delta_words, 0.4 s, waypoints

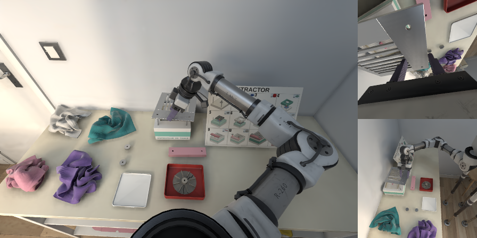R -32 466 490, -46 89 5, -16 -3 -99, 54. Base. Head 2 46. Camera 677, 0 72 70, 100 0 0

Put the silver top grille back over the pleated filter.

R left 6 down 47 away 43 tipaway 2 ccw 8 tipleft 3 close 10 E500500
